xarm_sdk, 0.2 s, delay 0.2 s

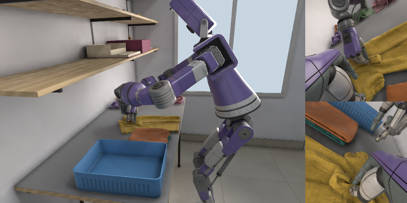R 524 7 20, -1 0 -100, 12 99 0, 0, tips 16 40 122, 17 54 123, 7 45 63, -10 43 56. L 517 136 103, 0 0 -100, -35 94 0, 21, tips 15 -21 124, 15 -72 126, 7 -43 74, -10 -40 66. Base. Camera 130 1168 569, 21 -93 -32, -98 -21 -3
right.set_servo_cartesian([523.6, 7.1, 20.3, 179.9, -0.5, 172.9])
right.set_gripper_position(0)
right.move_thumb(16.2, 39.9, 122.1)
right.move_index(17.3, 54.2, 123.4)
right.move_middle(6.6, 44.9, 62.8)
right.move_ring(-10.0, 42.6, 56.0)
left.set_servo_cartesian([516.9, 135.7, 103.4, -179.9, 0.2, -159.7])
left.set_gripper_position(190)
left.move_thumb(14.9, -21.4, 124.4)
left.move_index(15.3, -72.2, 125.6)
left.move_middle(6.6, -43.5, 74.3)
left.move_ring(-9.8, -40.5, 66.1)
base.move(0.0, 0.0, 0.0)

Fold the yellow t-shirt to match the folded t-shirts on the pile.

right.set_servo_cartesian([523.6, 5.8, 31.1, 179.9, -0.5, 172.9])
right.move_thumb(16.8, 50.6, 118.3)
right.move_index(18.3, 43.2, 119.4)
right.move_middle(6.6, 44.4, 63.3)
right.move_ring(-10.0, 43.0, 55.6)
left.set_gripper_position(186)
left.move_thumb(15.2, -21.5, 124.8)
left.move_index(15.3, -72.3, 125.6)
left.move_middle(6.5, -43.6, 73.7)
left.move_ring(-9.8, -40.6, 66.6)
base.move(0.0, 0.2, 0.0)
